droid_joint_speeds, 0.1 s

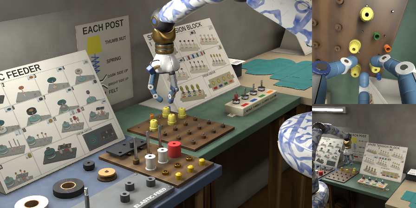R joints -13 52 -35 75 30 63 9, 619 -67 93, -1 0 -100, 83 -55 -1, 25, tips 0 -21 146, 18 10 146, -18 10 146. Torso joints 520. Base. Camera -34 1266 582, 44 -84 -32, -89 -45 -4

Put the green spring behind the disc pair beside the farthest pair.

[-0.02, 0.28, 0.05, -0.47, 0.07, 0.17, 0.41, 0.82, 0.000, 0.000, 0.000, 0.000, 0.000, 0.000, 0.000, 0.000, 0.000, 0.000, 0.000, 0.000, 0.00]
